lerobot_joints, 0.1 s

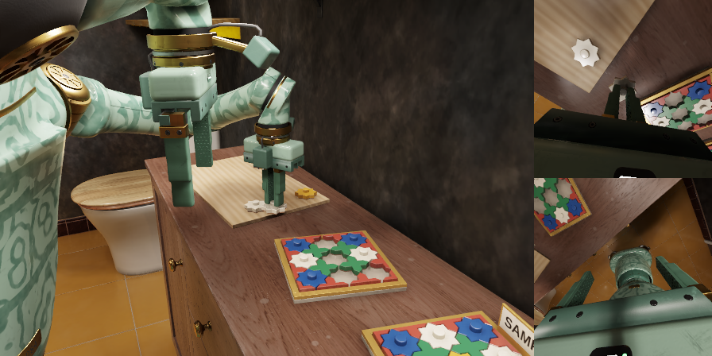R joints 137 13 -89 105 -96 110 -123, 412 4 1000, 0 0 -100, 0 -100 0, 110. L joints 67 60 -41 114 131 -141 -26, 490 334 824, -1 0 -100, 83 -56 -1, 12. Torso joints 165. Base. Camera 515 -450 1169, -5 93 -36, 100 4 -3
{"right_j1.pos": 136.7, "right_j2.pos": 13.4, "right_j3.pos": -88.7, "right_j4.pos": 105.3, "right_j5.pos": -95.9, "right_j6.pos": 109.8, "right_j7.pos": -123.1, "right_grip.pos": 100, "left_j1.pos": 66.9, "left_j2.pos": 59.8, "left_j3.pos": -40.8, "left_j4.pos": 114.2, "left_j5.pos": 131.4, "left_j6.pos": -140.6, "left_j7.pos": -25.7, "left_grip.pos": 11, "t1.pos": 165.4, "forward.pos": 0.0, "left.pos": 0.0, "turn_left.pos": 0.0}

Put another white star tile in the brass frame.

{"right_j1.pos": 136.6, "right_j2.pos": 13.4, "right_j3.pos": -88.7, "right_j4.pos": 105.3, "right_j5.pos": -95.9, "right_j6.pos": 109.7, "right_j7.pos": -123.1, "right_grip.pos": 100, "left_j1.pos": 74.3, "left_j2.pos": 51.1, "left_j3.pos": -48.3, "left_j4.pos": 109.4, "left_j5.pos": 130.3, "left_j6.pos": -141.8, "left_j7.pos": -20.2, "left_grip.pos": 0, "t1.pos": 165.6, "forward.pos": 0.0, "left.pos": 0.0, "turn_left.pos": 0.0}
